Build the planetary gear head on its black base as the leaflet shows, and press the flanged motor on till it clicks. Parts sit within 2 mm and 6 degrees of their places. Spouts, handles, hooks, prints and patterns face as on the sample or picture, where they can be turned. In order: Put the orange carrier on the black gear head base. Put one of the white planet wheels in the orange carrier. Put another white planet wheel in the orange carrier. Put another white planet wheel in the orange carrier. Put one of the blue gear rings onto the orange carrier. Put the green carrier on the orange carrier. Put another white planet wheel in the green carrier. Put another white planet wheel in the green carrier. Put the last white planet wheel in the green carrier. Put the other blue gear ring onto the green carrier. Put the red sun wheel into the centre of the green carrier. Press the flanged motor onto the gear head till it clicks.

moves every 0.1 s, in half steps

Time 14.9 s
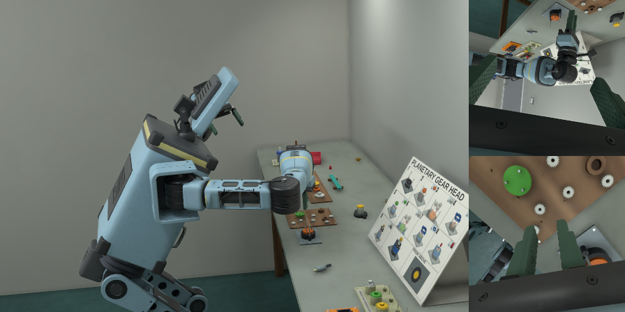C516 R549693715504600509589500454023e528648638 L486623764545561435587488549110e450643854

R497538520487502506500
R499530510492502503500
R499518504496502501500
R500508500
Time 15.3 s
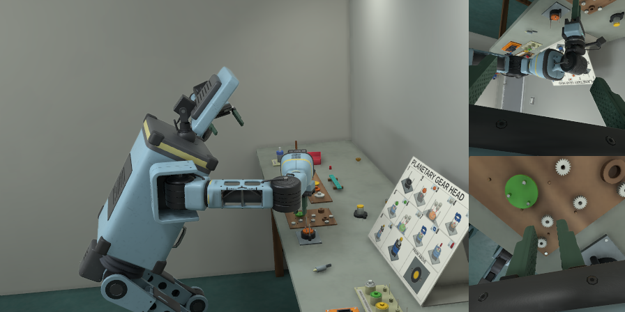C516 R549700719500600500588500452023e529650645 L486623764545561435587488549110e450643854

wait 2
R500500500
R500502500
R500506500
R500514498
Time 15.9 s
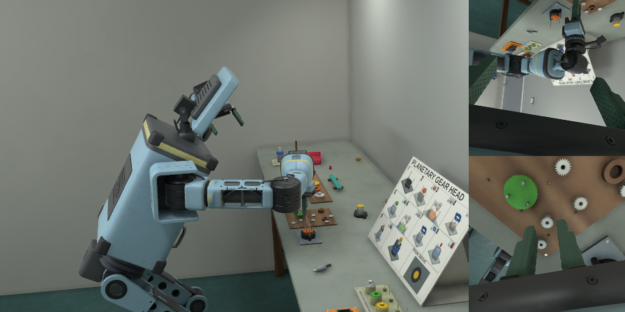C516 R549701719500600500588500452023e529651645 L486623764545561435587488549110e450643854

R498526498500498500500
R498532498
R498528498
R500520500
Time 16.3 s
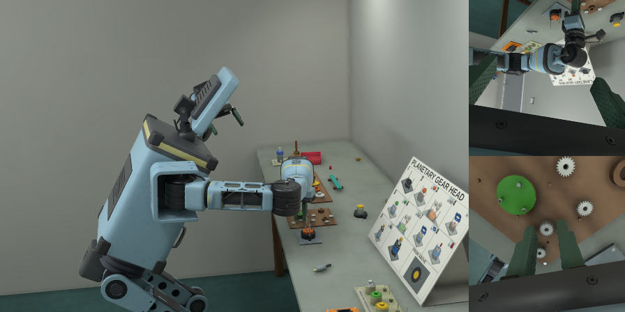C516 R548707718500600500588500453023e529654644 L486623764545561435587488549110e450643854

hold
hold
R500500500500500500476
hold
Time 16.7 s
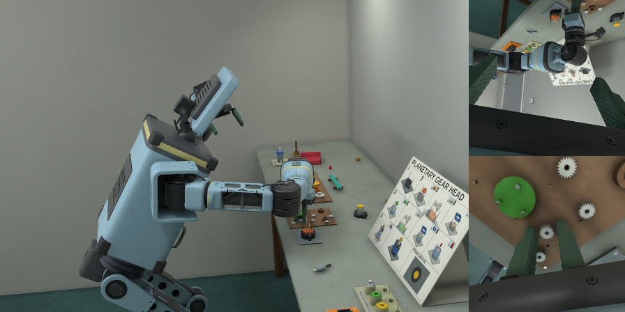C516 R548708719500600500588500453018e529654644 L486623764545561435587488549110e450643854

hold
hold
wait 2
R500494500
R500486498
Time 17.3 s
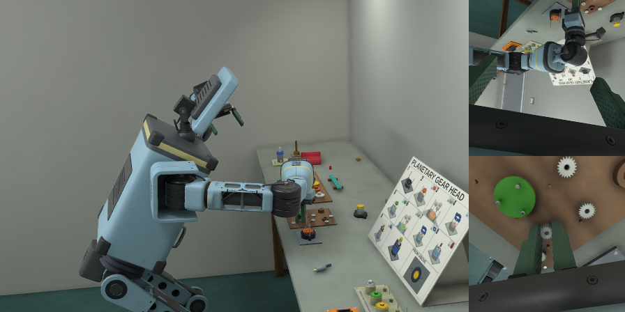C516 R548708719500600500588500453013e529654644 L486623764545561435587488549110e450643854

R501472496
R501460492
R503448480
R503444462
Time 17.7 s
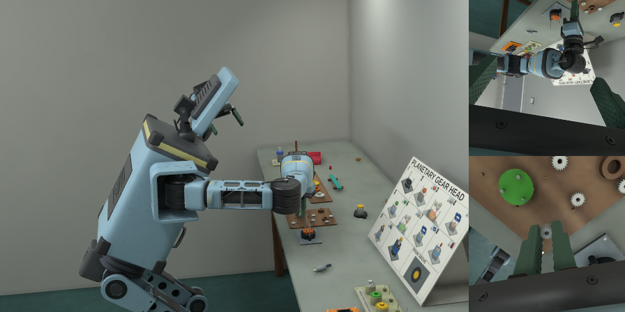C516 R549700716500600500588500453013e529650642 L486623764545561435587488549110e450643854

R503446438
R503454420e484472427
R505468408
R505480406
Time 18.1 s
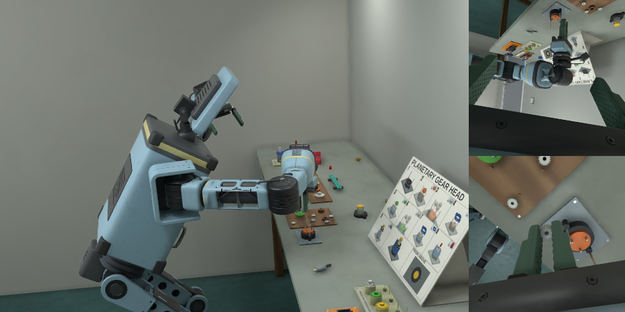C516 R549690700500600501588500453013e526645627 L486623764545561435587488549110e450643854

R506492412
R505502424
R504516446
R502526470
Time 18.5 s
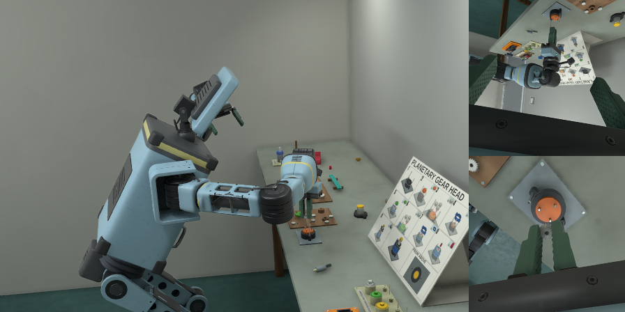C516 R550689685500600501588500452013e520646614 L486623764545561435587488549110e450643854

R500526488
R501518496
R500508500
hold
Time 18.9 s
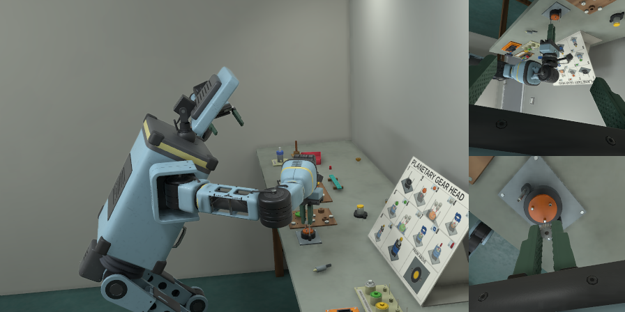C516 R550694682500600500588500453013e519648612 L486623764545561435587488549110e450643854

hold
hold
R500502500
R500506502
R498510502
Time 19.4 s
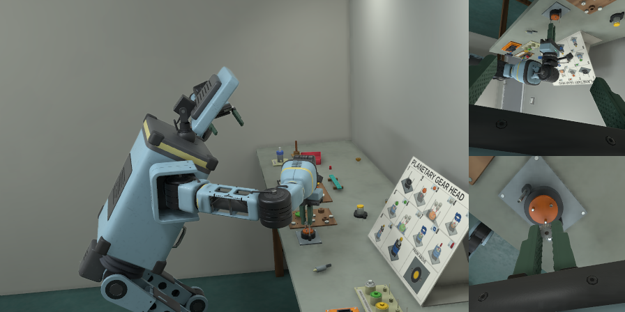C516 R550695683500600500588500453013e519648613 L486623764545561435587488549110e450643854

R498510502
R498510502
R500512502
R500512500
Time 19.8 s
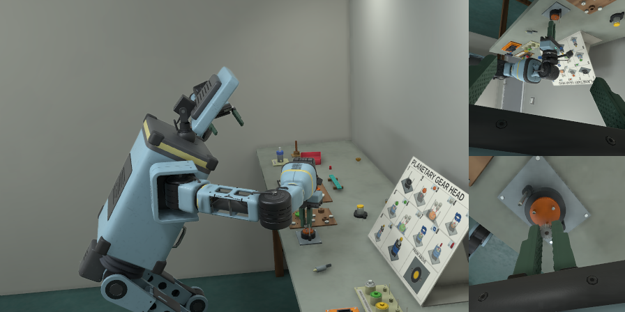C516 R550697683500600500588500453013e519649613 L486623764545561435587488549110e450643854

R500510500
R500510500
R500510500
R500510500
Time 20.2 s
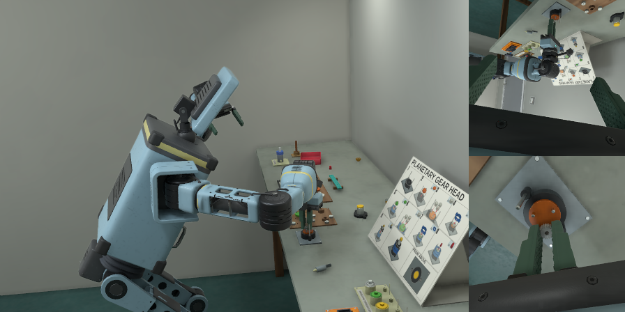C516 R550699683500600500588500453013e519650613 L486623764545561435587488549110e450643854

R500510500
R500510500
R500512500
R500510500
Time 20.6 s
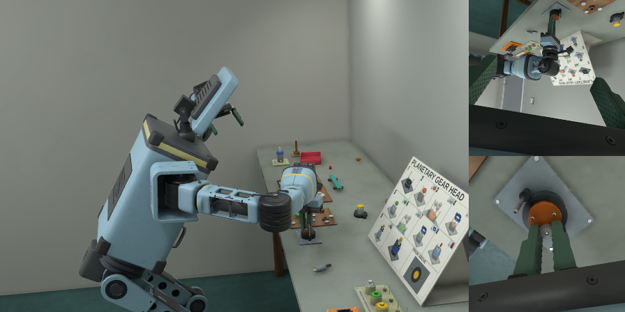C516 R550702683500600500588500453013e519651613 L486623764545561435587488549110e450643854

hold
hold
R500502500500500500510
R500502500500500500506
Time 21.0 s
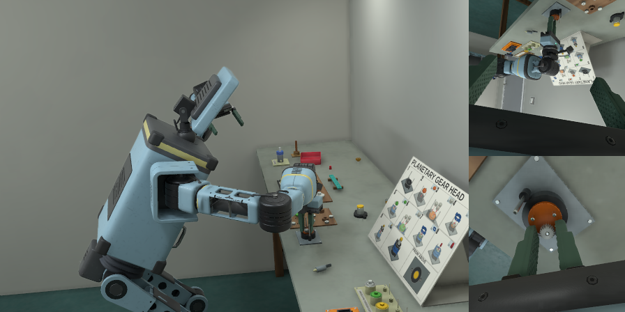C516 R550702683500600500588500453023e519651613 L486623764545561435587488549110e450643854

R500500500
hold
hold
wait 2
R500492500
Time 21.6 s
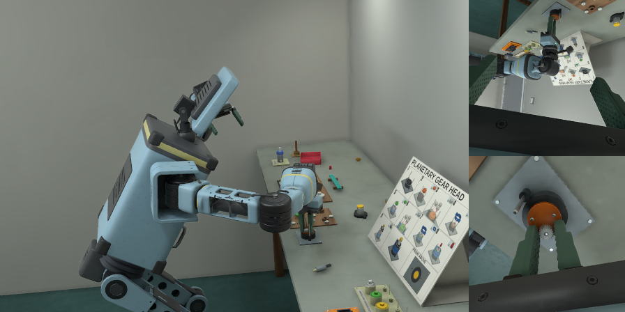C516 R550702683500600500588500453019e519651612 L486623764545561435587488549110e450643854

R500484500
R499468506500504500500
R496456514500508500500e507474509
R489452537500512500500
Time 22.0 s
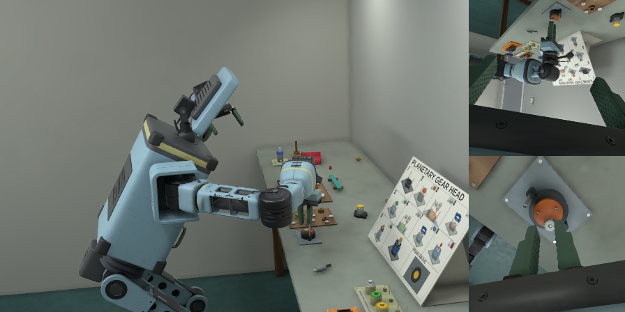C516 R549695684500600500587500450019e520648613 L486623764545561435587488549110e450643854

R483456560500514500504
R476472582500516500500
R472492595500518500500
R473514591500518502500
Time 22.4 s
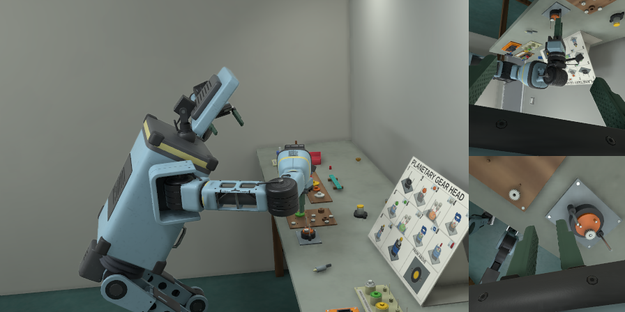C516 R544690703500600500579500439023e526645627 L486623764545561435587488549110e450643854

R477532576500516502500
R485542552500512500500
R492544531500508500500
R496536514500506500500
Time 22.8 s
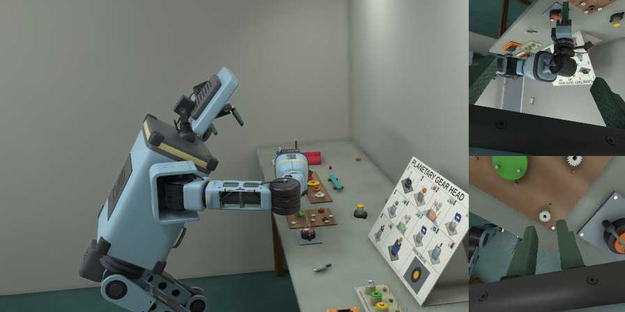C516 R541698713500600499574500432023e528649638 L486623764545561435587488549110e450643854

R497522504502504500500
R500510500
hold
R500500500
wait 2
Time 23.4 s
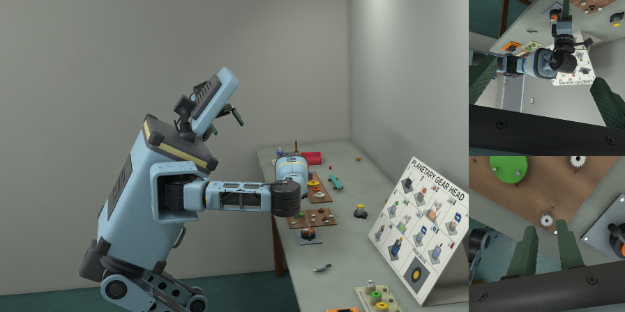C516 R541700714500600500573500431023e528651638 L486623764545561435587488549110e450643854

R500504500500502500500
R500508500500504500500
R502514502500506500500e500500500
R502520502500510500500
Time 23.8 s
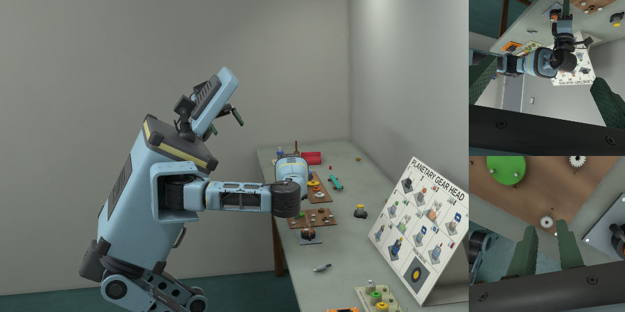C516 R541702714500600500571500429023e528651638 L486623764545561435587488549110e450643854

R500524502500510500500
R500526500500508500500
R500520500
R500514500
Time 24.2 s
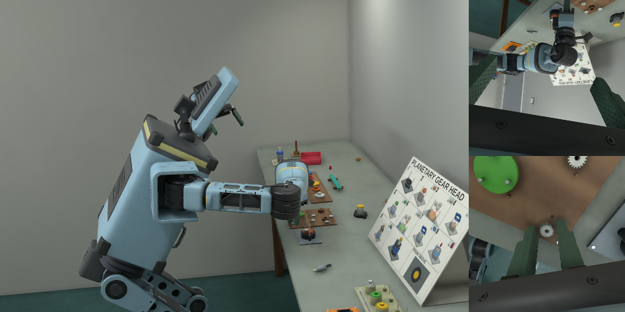C516 R541707714500600500567500425023e528654638 L486623764545561435587488549110e450643854

hold
hold
R500500500500500500477
hold
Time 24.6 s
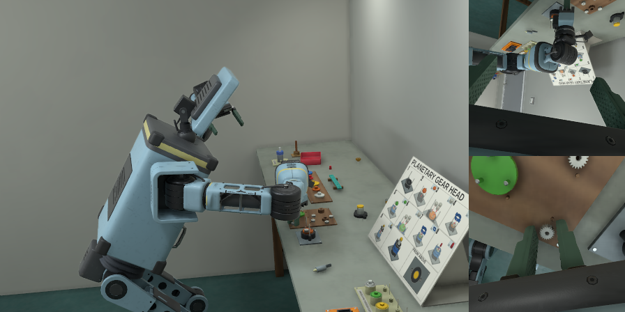C516 R541708714500600500567500425020e528654638 L486623764545561435587488549110e450643854

hold
hold
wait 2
R500494500
R500484500
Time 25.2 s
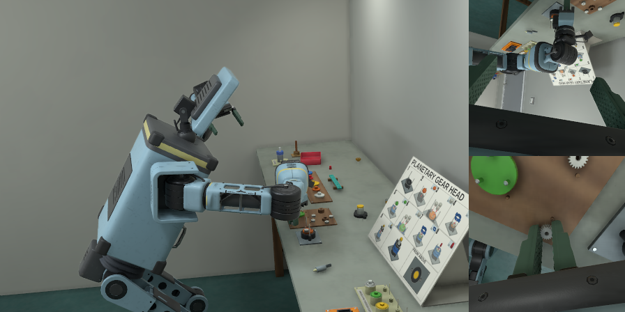C516 R541708714500600500567500425013e528654638 L486623764545561435587488549110e450643854

R500470498500496500500
R503458492500490500500
R509446479500484498500
R513442462500480500500
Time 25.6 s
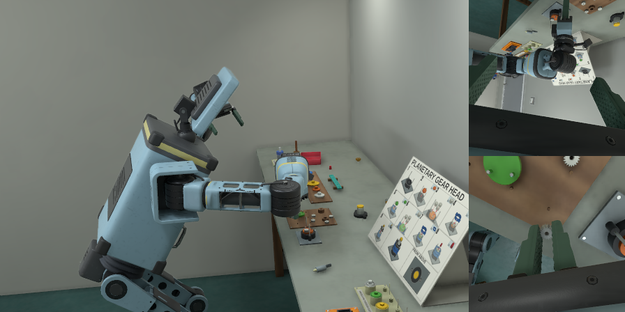C516 R542699712500600501572500430013e528650636 L486623764545561435587488549110e450643854

R521446438498476500500
R525456423498474500500
R526474419500474500500
R524492427500478500500
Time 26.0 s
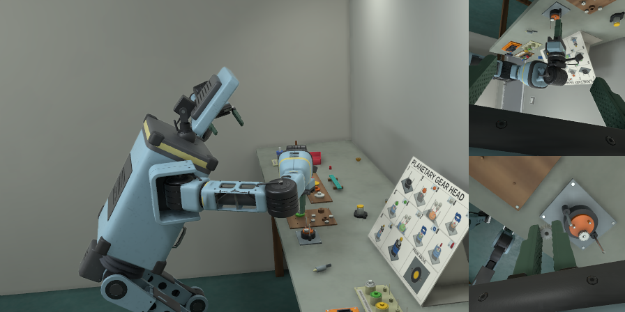C516 R547689697500600500583500445013e524646624 L486623764545561435587488549110e450643854

R518510446500484500500
R511522467500490500500
R506522485498494500500e494502487
R503518496
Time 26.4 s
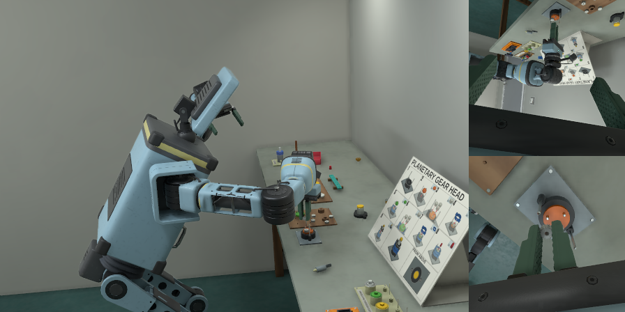C516 R549692688500600500588500452013e522647617 L486623764545561435587488549110e450643854

hold
hold
R500500500
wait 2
R500504500
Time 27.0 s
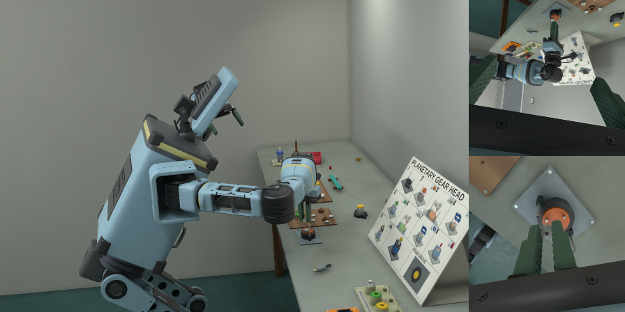C516 R549694688500600500588500453013e522647617 L486623764545561435587488549110e450643854

R500508500
R500510500
R500510502
R500512502
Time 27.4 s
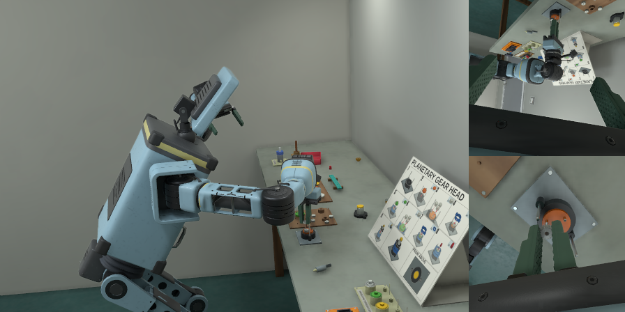C516 R549696689500600500588500452013e522648617 L486623764545561435587488549110e450643854

R500512500
R500510500
R500510500
R500510500
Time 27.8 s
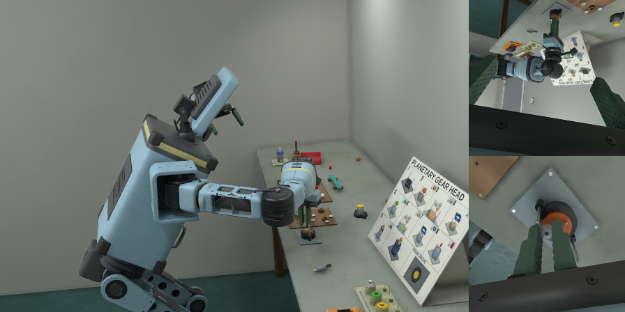C516 R549698689500600500588500452013e521649617 L486623764545561435587488549110e450643854

R500510500
R500510500
R500512500
R500512500
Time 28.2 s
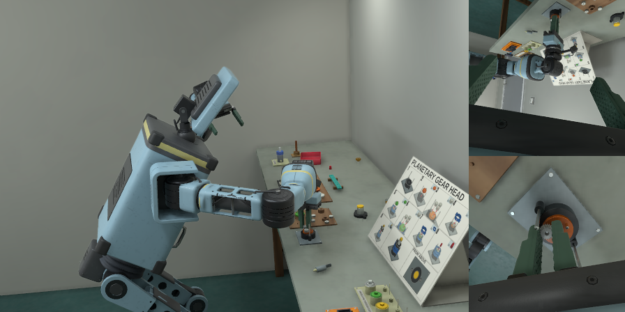C516 R549701689500600500588500452013e521650617 L486623764545561435587488549110e450643854

R500510500
R500508500
hold
hold
R500504500500500500510
